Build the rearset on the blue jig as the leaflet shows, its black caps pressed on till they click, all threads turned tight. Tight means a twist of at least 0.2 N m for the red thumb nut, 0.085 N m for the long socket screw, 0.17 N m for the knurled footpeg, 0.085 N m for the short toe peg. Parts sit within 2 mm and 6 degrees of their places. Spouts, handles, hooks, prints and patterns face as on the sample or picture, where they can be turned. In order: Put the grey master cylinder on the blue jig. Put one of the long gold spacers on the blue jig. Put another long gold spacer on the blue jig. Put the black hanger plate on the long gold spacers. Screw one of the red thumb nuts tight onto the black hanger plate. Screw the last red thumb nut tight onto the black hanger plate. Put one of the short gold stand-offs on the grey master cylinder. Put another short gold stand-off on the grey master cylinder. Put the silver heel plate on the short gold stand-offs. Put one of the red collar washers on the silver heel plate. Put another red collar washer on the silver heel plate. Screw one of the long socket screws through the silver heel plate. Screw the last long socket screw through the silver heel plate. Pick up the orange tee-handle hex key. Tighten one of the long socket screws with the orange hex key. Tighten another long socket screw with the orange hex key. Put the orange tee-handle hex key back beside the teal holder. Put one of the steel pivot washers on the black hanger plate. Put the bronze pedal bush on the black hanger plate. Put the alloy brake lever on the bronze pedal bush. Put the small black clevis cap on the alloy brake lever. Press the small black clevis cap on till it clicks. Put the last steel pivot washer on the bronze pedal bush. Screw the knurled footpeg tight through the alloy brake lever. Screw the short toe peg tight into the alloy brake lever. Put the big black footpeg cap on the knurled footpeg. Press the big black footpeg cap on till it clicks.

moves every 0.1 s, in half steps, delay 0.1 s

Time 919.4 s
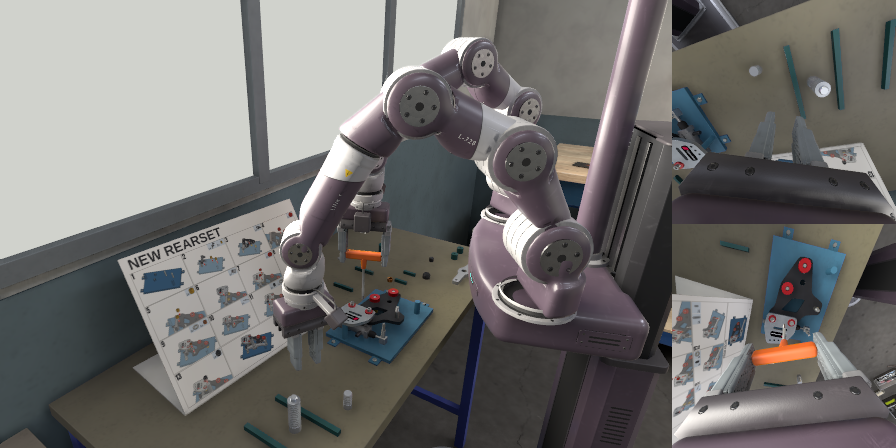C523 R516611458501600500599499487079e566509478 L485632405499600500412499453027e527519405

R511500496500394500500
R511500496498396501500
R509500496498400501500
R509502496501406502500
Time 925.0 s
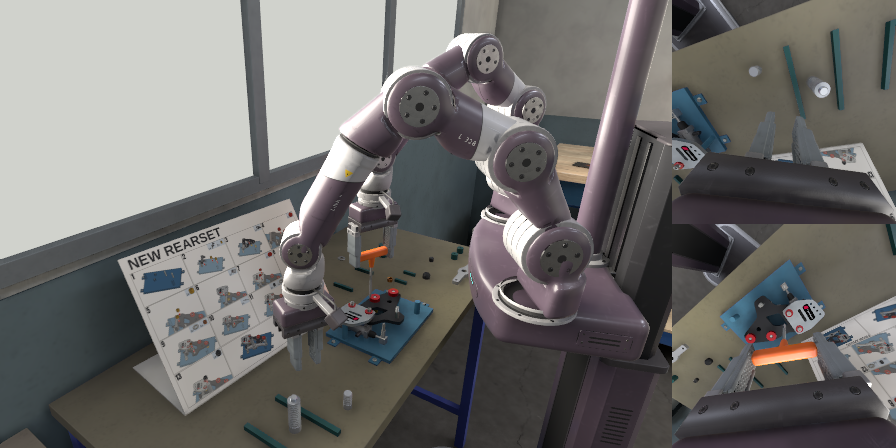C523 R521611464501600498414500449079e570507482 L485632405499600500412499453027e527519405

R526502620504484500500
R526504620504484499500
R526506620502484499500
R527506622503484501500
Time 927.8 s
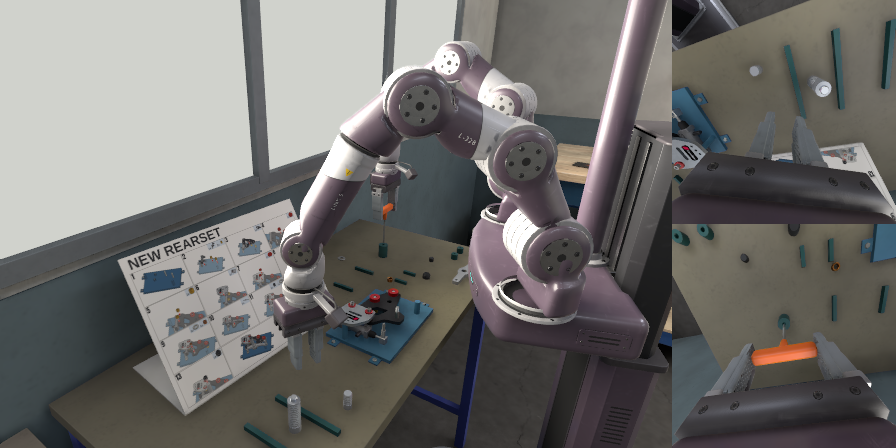C523 R538621552501600499442500418079e573511523 L485632406499600500412499453027e527519405

R502508499
R502506499
hold
R502500499
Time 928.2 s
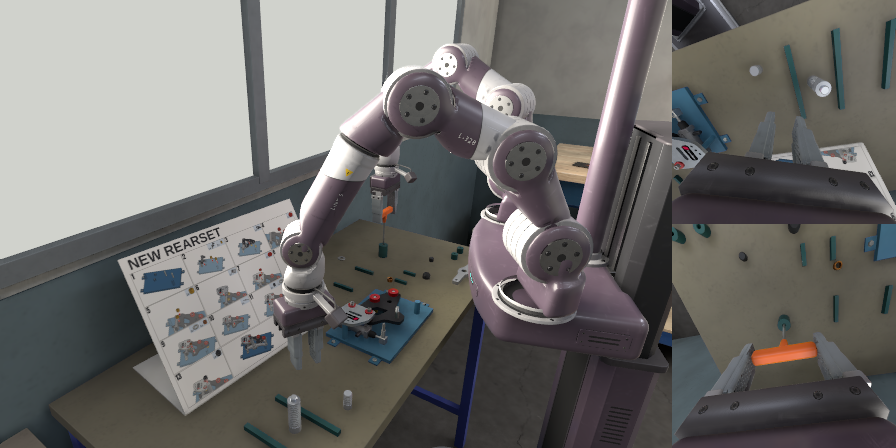C523 R538623552501600499442500418079e572512524 L485632406499600500412499453027e527519405

hold
hold
R502506499
R502516499
R502522499
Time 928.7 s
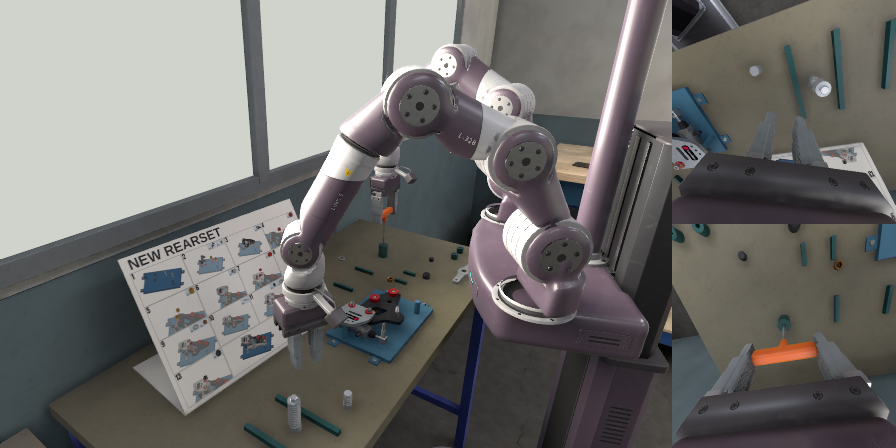C523 R538624552501600499442500418079e572513524 L485632406499600500412499453027e527519405

R502524499
R502526499
R502524499
R502514499
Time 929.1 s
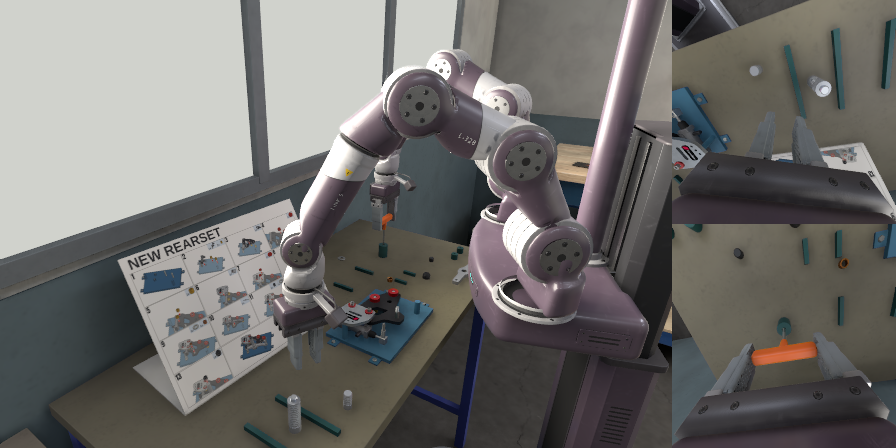C523 R538630552501600499442500418079e569516526 L485632406499600500412499453027e527519405

R501508497
hold
R502500499
hold
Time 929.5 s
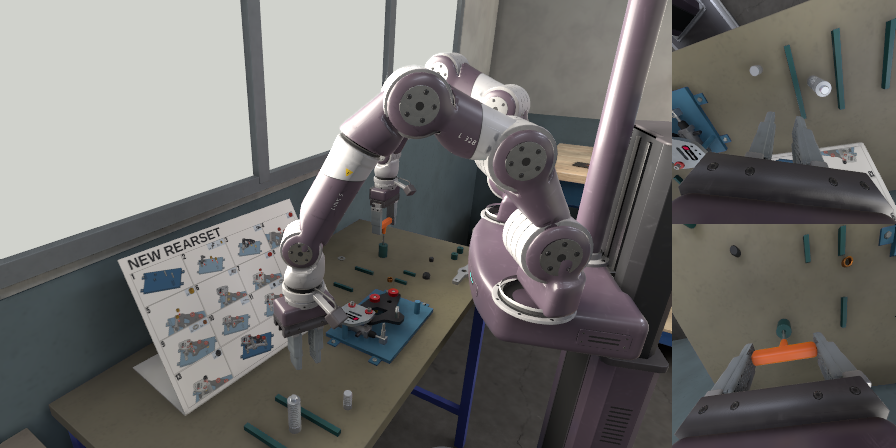C523 R538632552501600499442500418079e568517527 L485632406499600500412499453027e527519405

hold
R502500499500500500515
hold
hold
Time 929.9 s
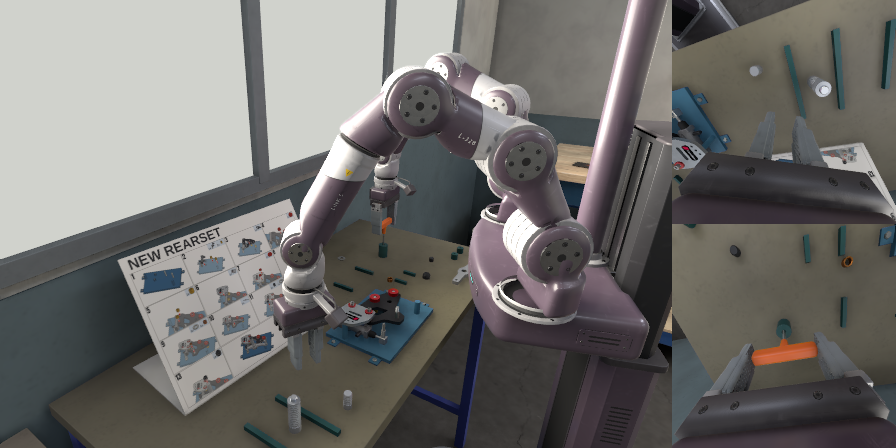C523 R538632552501600499442500418094e568518527 L485632406499600500412499453027e527519405

hold
hold
hold
hold
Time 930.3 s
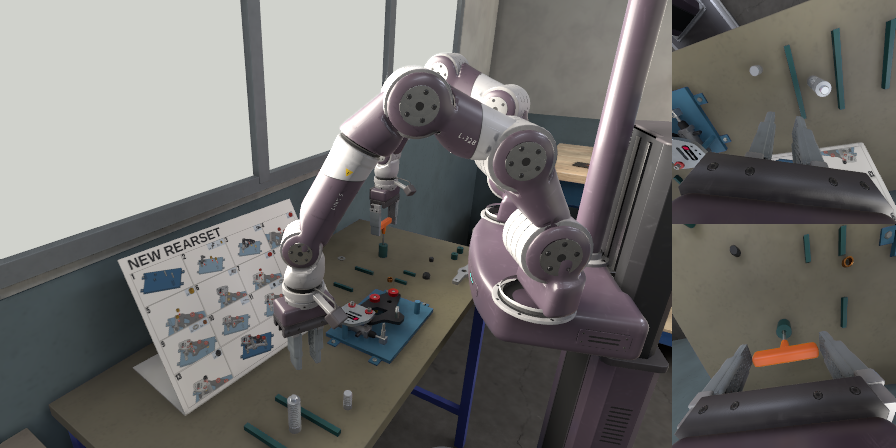C523 R538632552501600499442500418094e568518527 L485632406499600500412499453027e527519405

R502484499
R502466499
R499448498
R486440497501500502484
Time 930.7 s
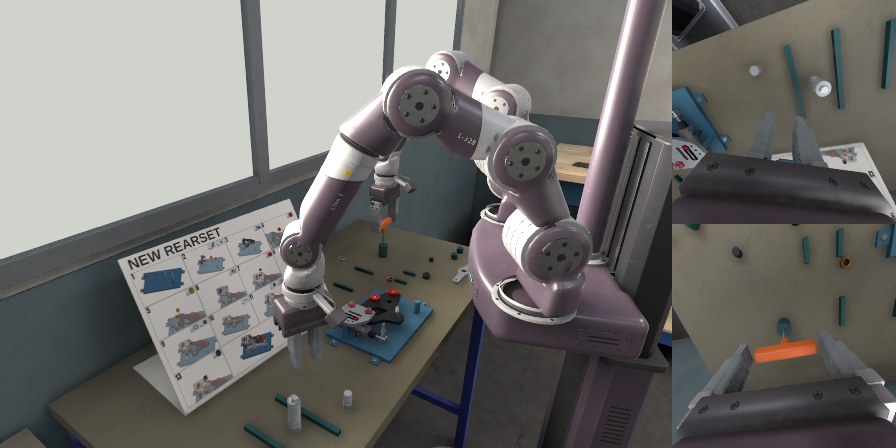C523 R538629552501600499442500418094e570516526 L485632406499600500412499453027e527519405

R448460492
R405490487500500500473
R385512484500500500500
R380520481501500502486
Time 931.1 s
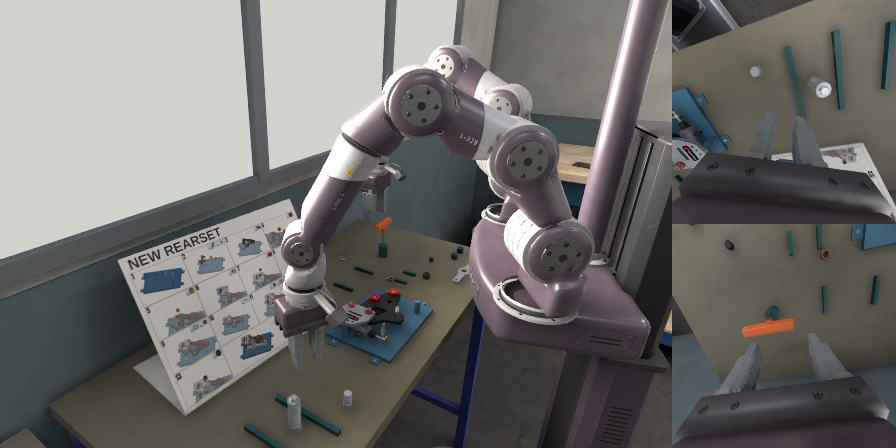C523 R527621550500600499442500418063e567514523 L486632405499600500412499453027e527519405

R384528482
R391536483501500504490
R399550487
R413560490502500506497
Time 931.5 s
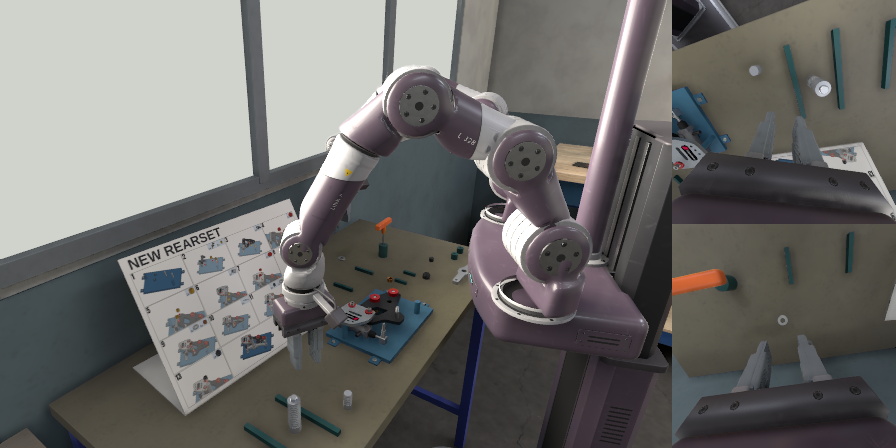C523 R501627547501600500442500418039e551527522 L485632406499600500412499453027e527519405

R434568495
R457568499502500506500
R478552500502500506500
R492534501502500506500
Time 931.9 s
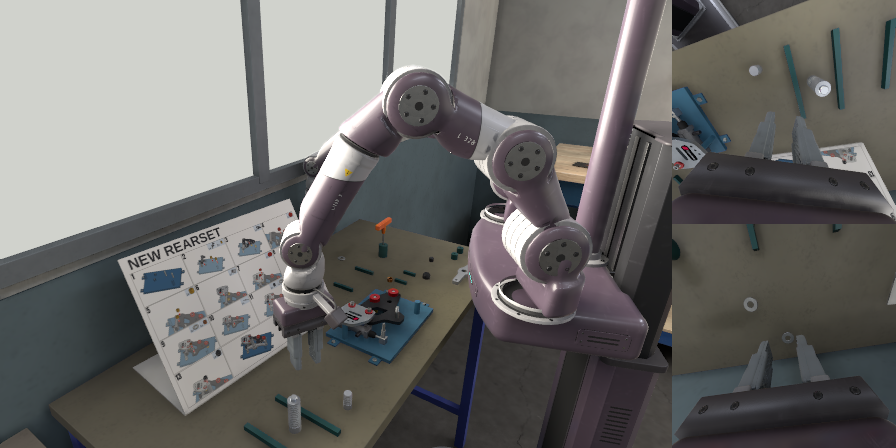C523 R487641545499600501442500418036e540543523 L485632406499600500412499453027e527519405

R499516503
hold
hold
hold
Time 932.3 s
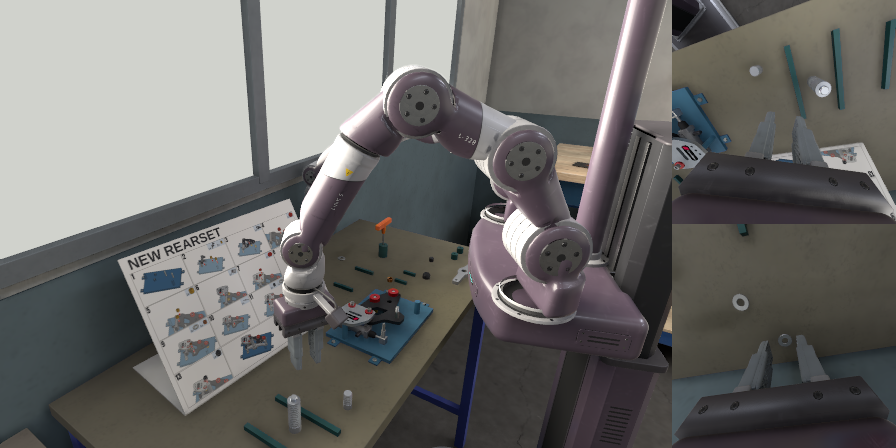C523 R485646546497600502442499418036e539546523 L485632406499600500412499453027e527519405

R500512500
R498526501
R498538501
R499540503
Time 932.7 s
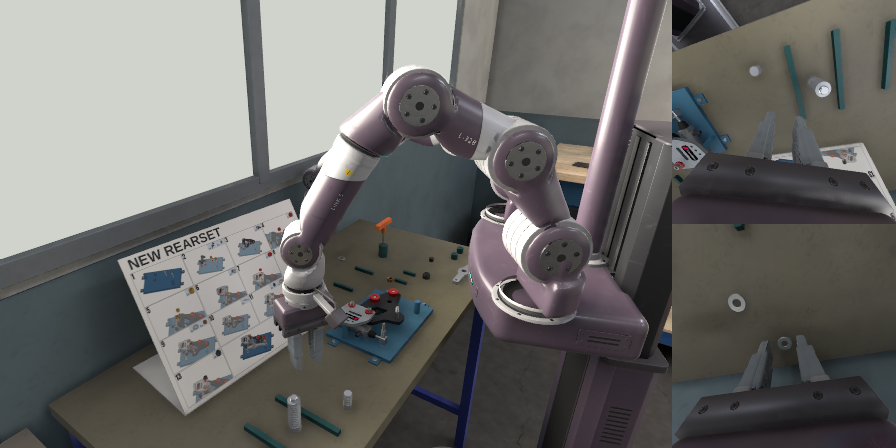C523 R485650546497600502442499418036e539549523 L485632406499600500412499453027e527519405

R501530502
R501516502
R502506499
hold
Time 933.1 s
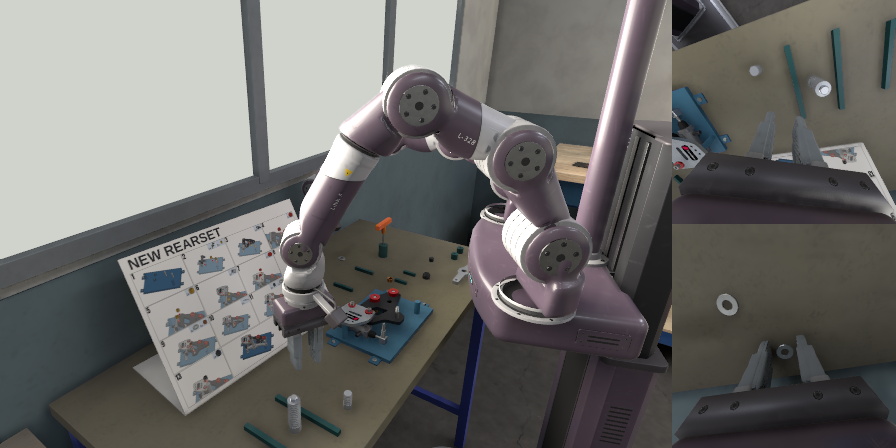C523 R484655546497600502442499418036e537554524 L485632406499600500412499453027e527519405

hold
R502500499500500500464
hold
hold
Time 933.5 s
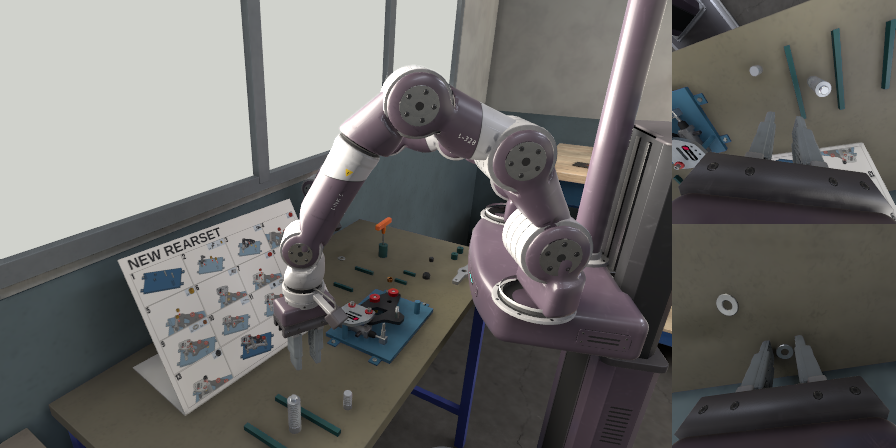C523 R484655546497600502442500418023e537554524 L485632406499600500412499453027e527519405

hold
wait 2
R507484497
R513466489
R524452461497500497500
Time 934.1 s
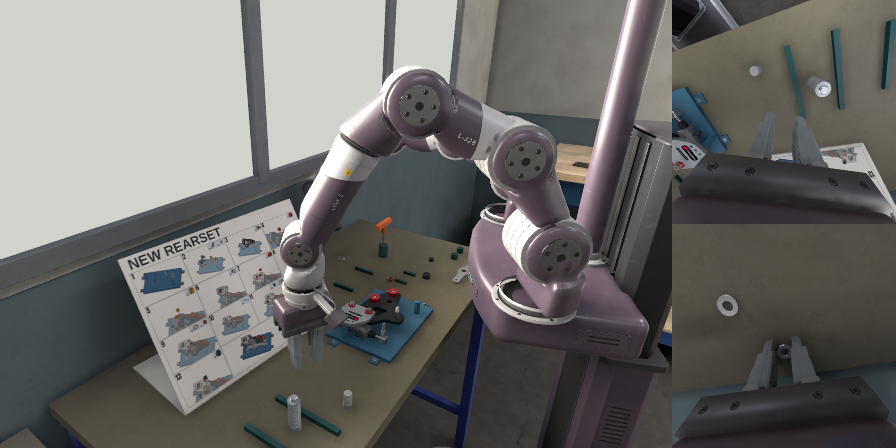C523 R485655546497600502442500418023e537553524 L485632406499600500412499453027e527519405

R538450432495500493500
R550456406
R561468391498500494500
R566476387
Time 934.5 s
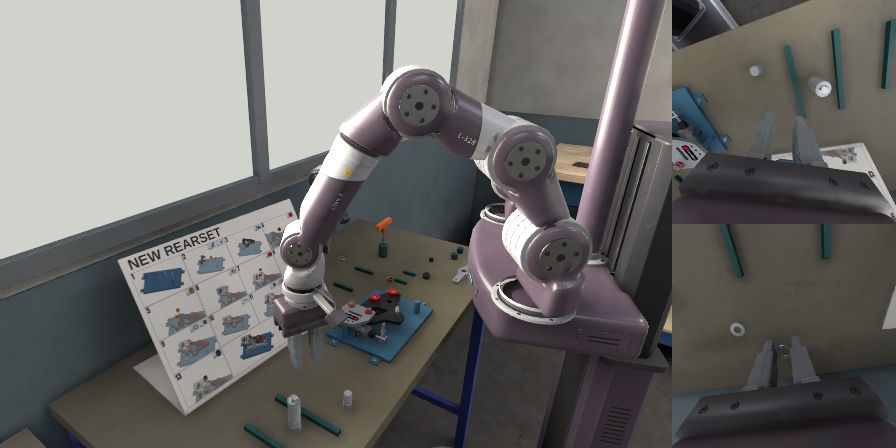C523 R492645533499600501442500418023e541539517 L485632406499600500412499453027e527519405

R565478388
R566480385
R566480385
R566480387
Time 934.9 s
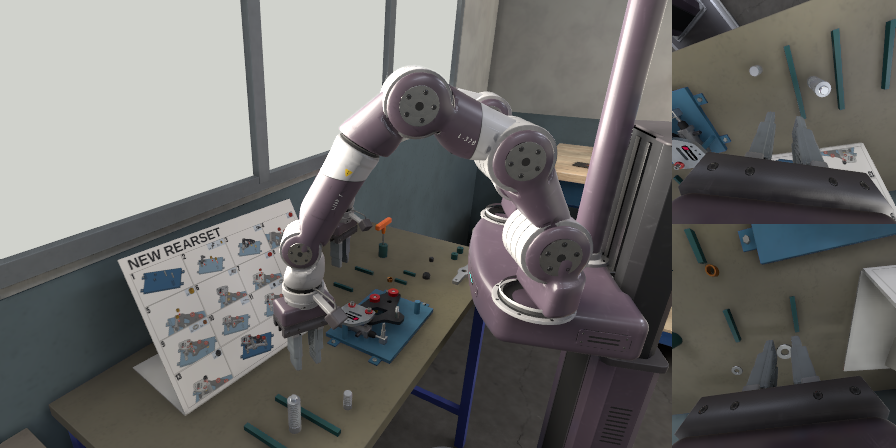C523 R506640509500600501442501419023e548527503 L485632406499600500412499453027e527519405

R566480387
R566480385
R566480385
R564482388
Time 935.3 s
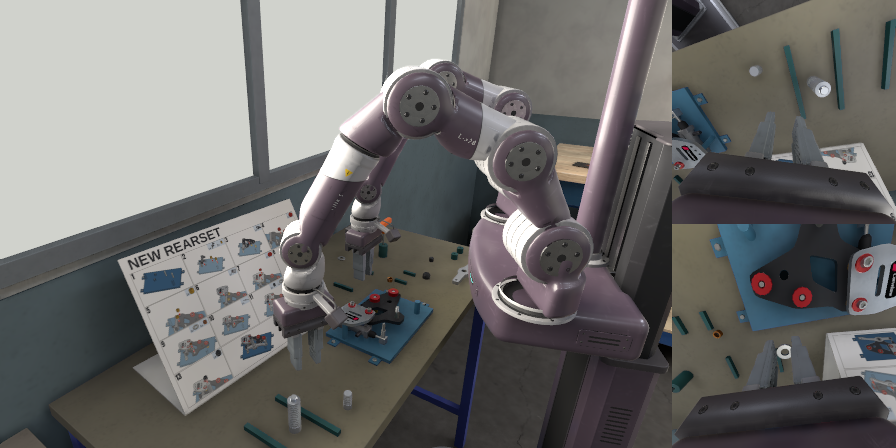C523 R519636485500600501442501418023e556519489 L485632405499600500412499453027e527519405

R562486393
R558496405
R548502422
R531510447
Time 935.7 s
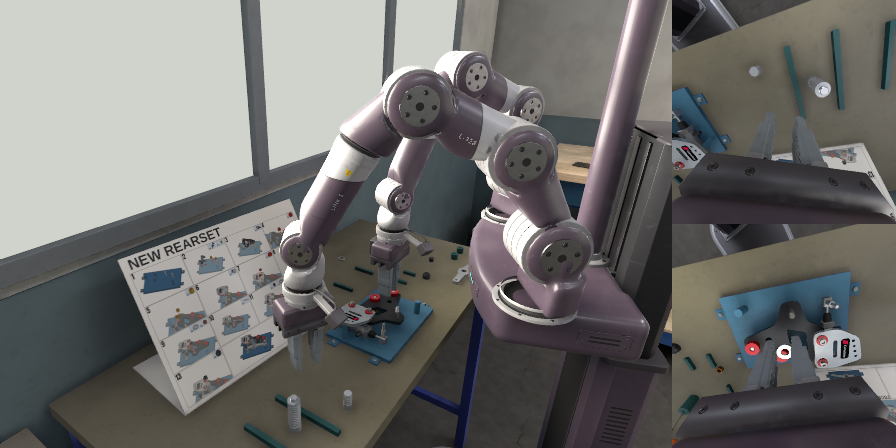C523 R532634463500600501442501419023e564515476 L485632405499600500412499453027e527519405

R517514472
R508510488
R503502497498500501500
hold
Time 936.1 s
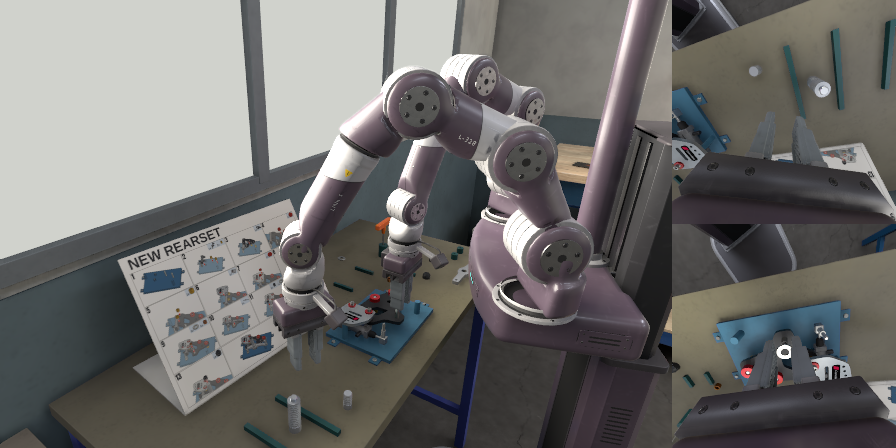C523 R537636455501600500442501418023e565517472 L485632405499600500412499453027e527519405

hold
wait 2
R503498503
hold
hold
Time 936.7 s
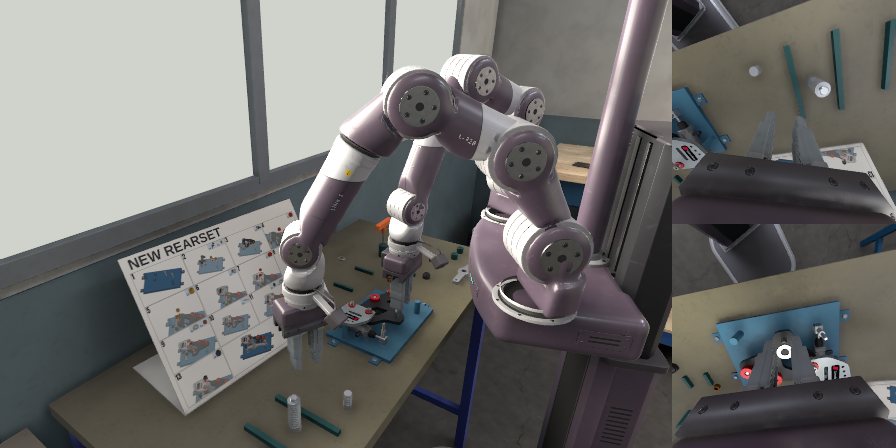C523 R537636455501600500442500418023e565517472 L485632405499600500412499453027e527519405

hold
R503506501
R503512501
R503514501
R503514501
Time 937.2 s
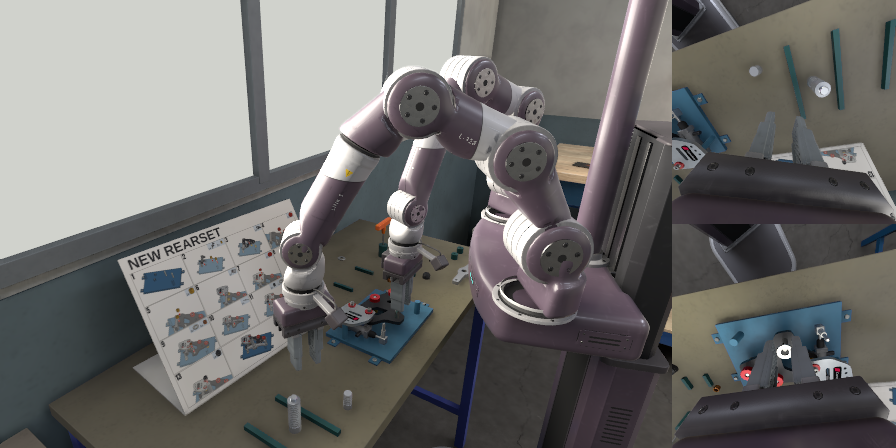C523 R537637455501600500442500418023e564518471 L485632405499600500412499453027e527519405

R503514501
R503512501
R500508500
R500506500
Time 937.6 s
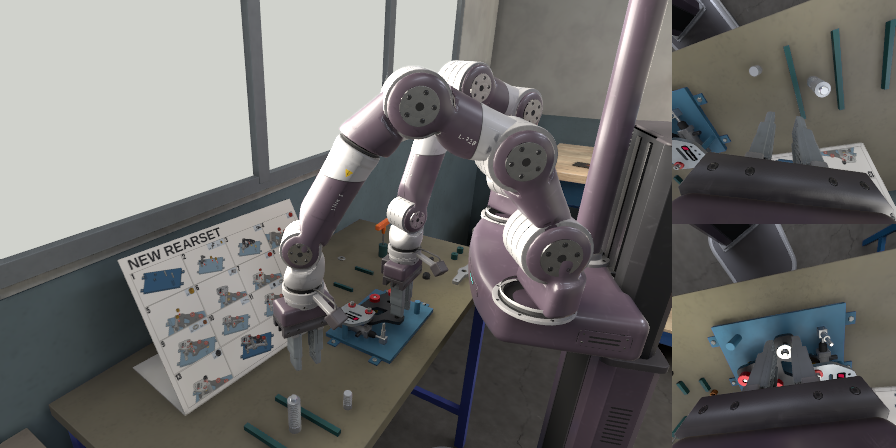C523 R537641456501600500442501418023e563520470 L485632405499600500412499453027e527519405

R503502501
hold
hold
R503504501
R503510501
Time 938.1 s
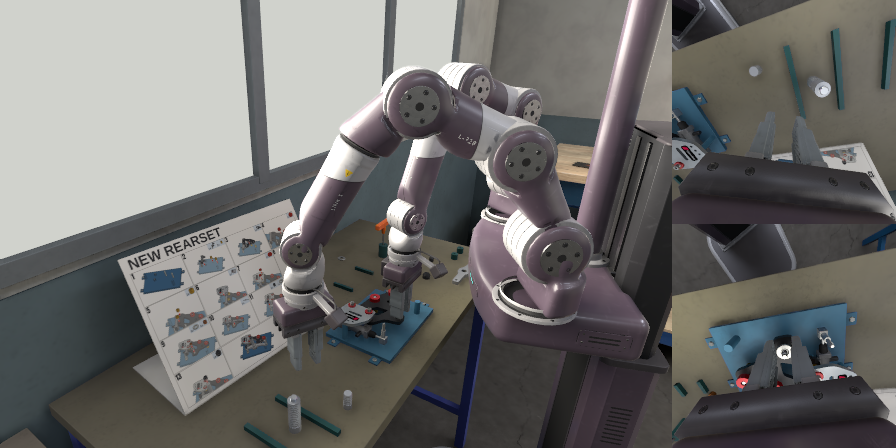C523 R537642455501600500442500418023e562521470 L485632405499600500412499453027e527519405

R503514501
R503512501
R503508501
R501504502
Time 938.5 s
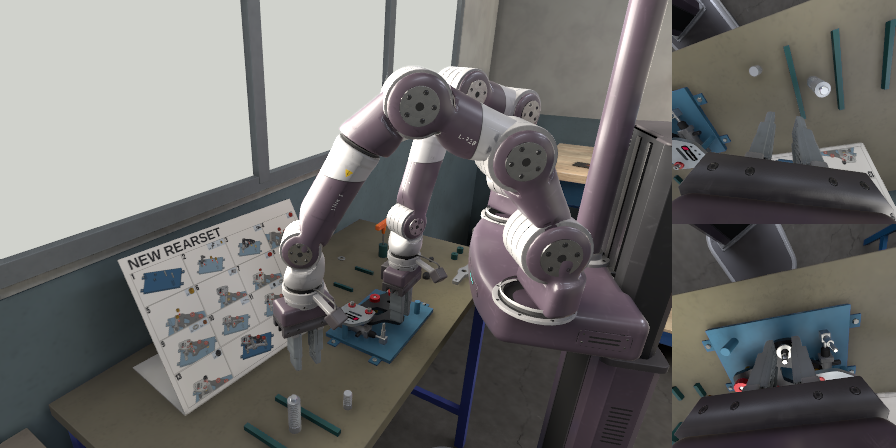C523 R537644455501600500442500418023e561523469 L485632405499600500412499453027e527519405

R501502502
hold
hold
R503500501500500500510
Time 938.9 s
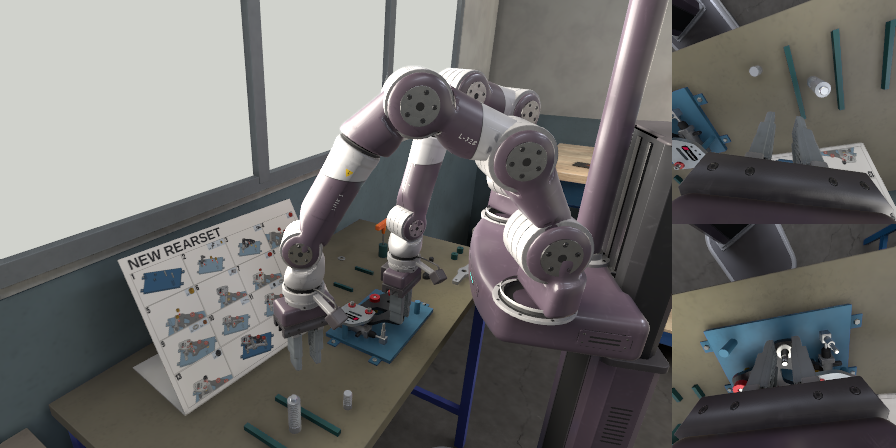C523 R537645456501600500442500419023e560523469 L485632405499600500412499453027e527519405

hold
hold
hold
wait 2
R503484501 L503492501
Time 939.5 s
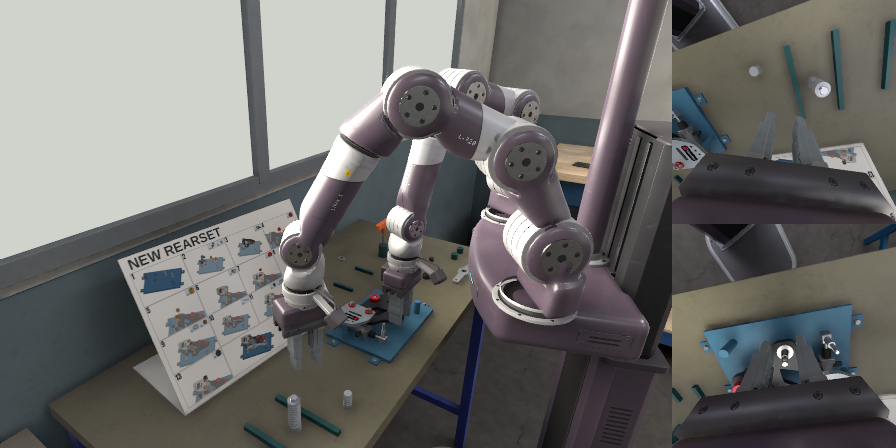C523 R537645456501600500442500418033e560523469 L485632405499600500412499453027e527519405

R503468501 L503486501
R503452501 L503486501
R503442501 L503488501
R501450502
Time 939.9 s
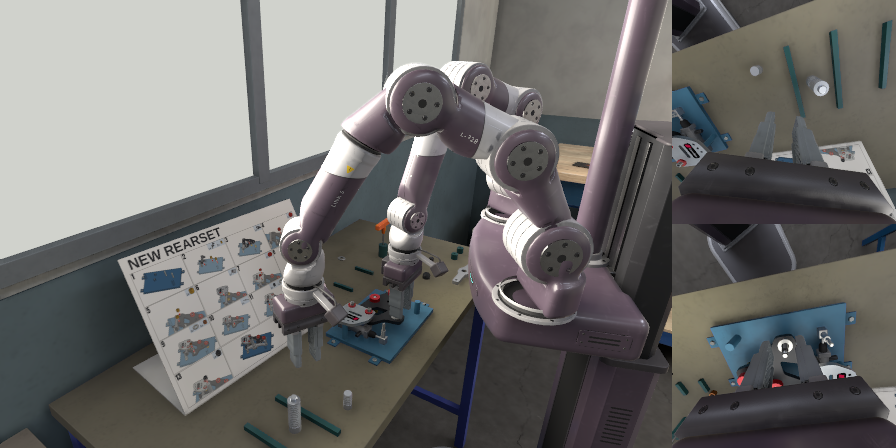C523 R537639456501600500442500418033e564519471 L485630405499600500412499453027e528518405

R503468501 L501496502
L501498502
R503496501
hold
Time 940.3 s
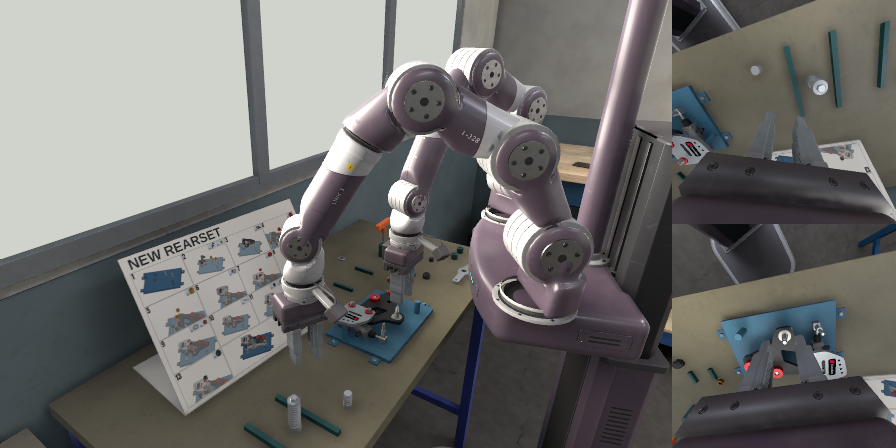C523 R537632455500600500442500418033e568514473 L485629405499600500412499453027e528517405

hold
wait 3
L503498503
hold
hold
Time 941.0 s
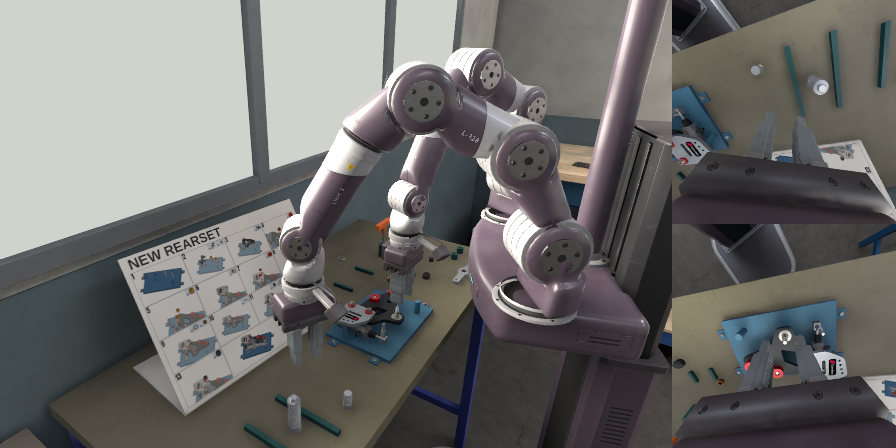C523 R537632455501600500442500418033e568514473 L485630406499600500412499453027e528517405

hold
B497503497
B489513490
B480524482
B474531478
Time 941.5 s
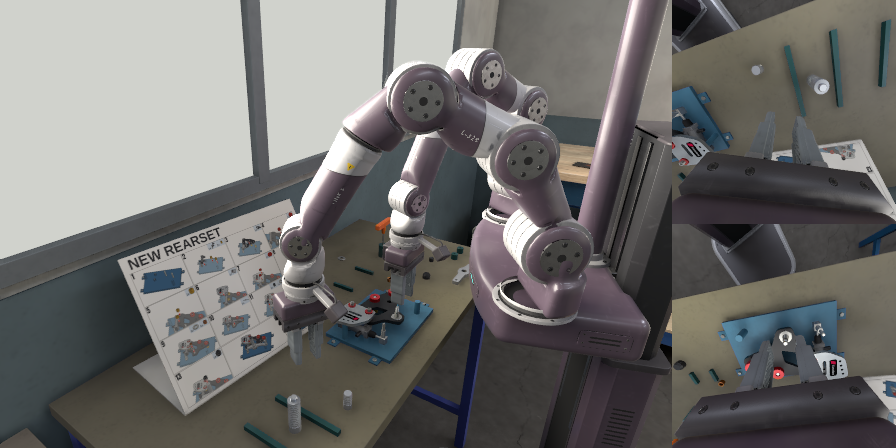C523 R538632455501600499441500419033e569514471 L486630406499600500411499454027e529517403

B475530479
B483520486
hold
hold
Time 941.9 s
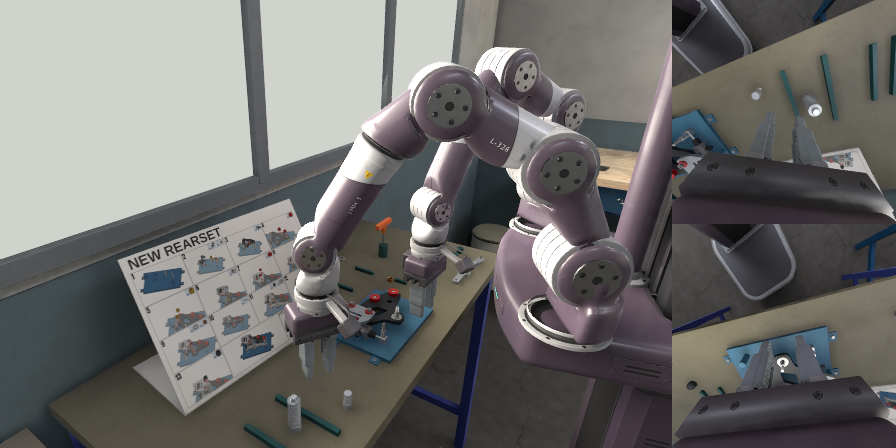C523 R546631442500600501437501423033e577514459 L491629396499600501409499459027e533517394

hold
hold
hold
hold
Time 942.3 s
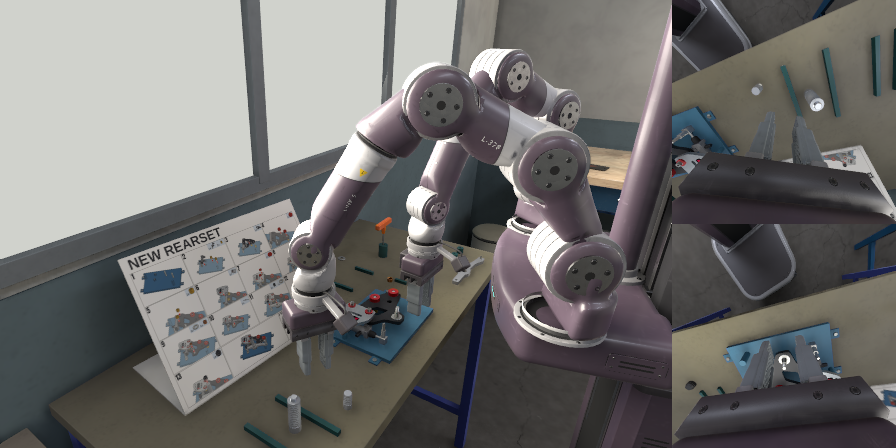C523 R545632445501600499436500423033e577514460 L490630399499600500409499459027e533517394

hold
hold
R500494515500496500500 L498496501500488500500
R501492530500492500500 L495492494498472501503
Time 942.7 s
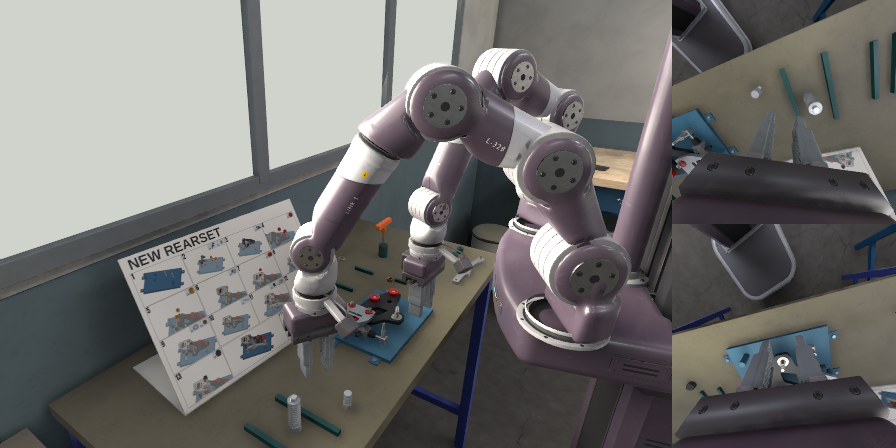C523 R545632444501600500437500423033e577514459 L490630398499600500409499459027e533517394

R498496558500486500500 L486492484498446501500
R495502584500480500497 L479496479500422500500
R493510604500476500500 L474500477500406500500
R493516613501474502500 L474502477498404501503
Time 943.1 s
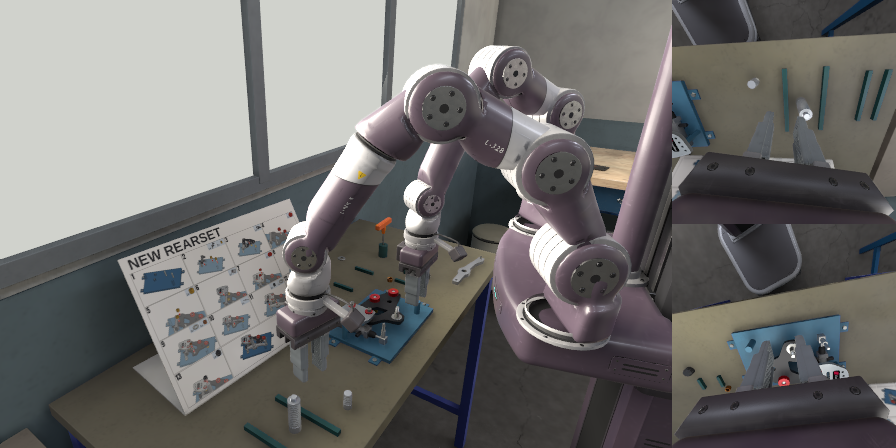C523 R544631456501600499445500417030e576513466 L487629395499600500431499428030e531518393

R492518616501472502500 L477502478498414501500
R494518615503472501500 L483502482500432500500
R494518615503472501500 L488504488501454502500
R494520615503472501497 L495506494501472502500
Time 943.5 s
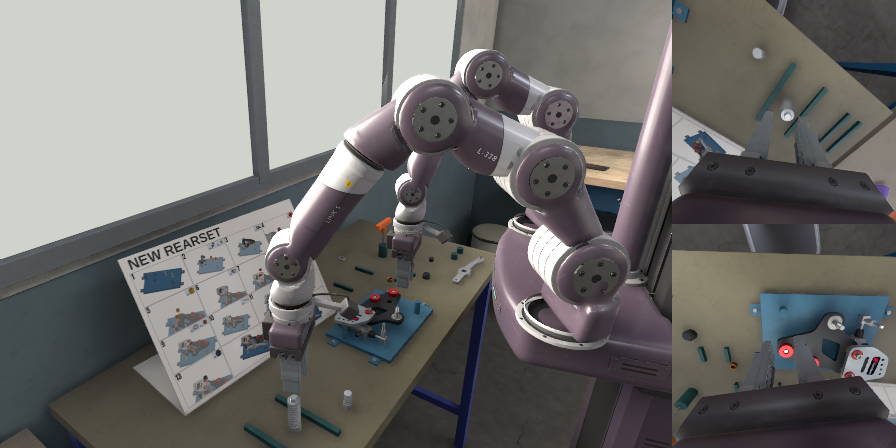C523 R542635480501600498462498407030e573515480 L481630390500600500486500401033e528521390

R494522611503472501500 L499502498498486501500
R493524604504474500500
R494526591504478500500
R495526571503484501500
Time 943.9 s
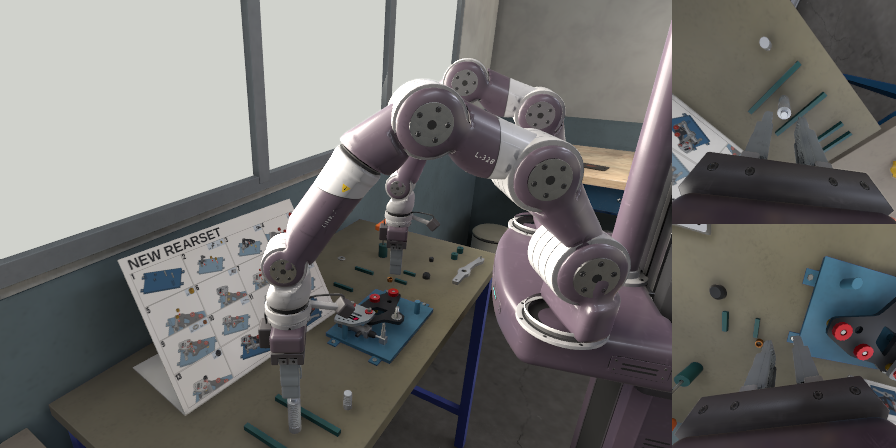C523 R540640503501600498482498402027e570520494 L481631389499600499500499400033e527522390

R498522543503490501500
R501518522
R502510508
hold
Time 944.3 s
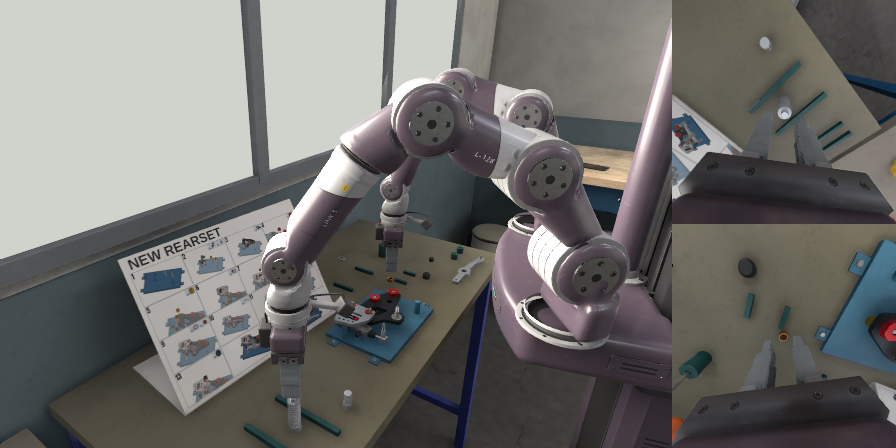C523 R539645514500600499490499400027e567525501 L481631389499600499500499400033e528522390

R501498502500498500500
hold
hold
hold
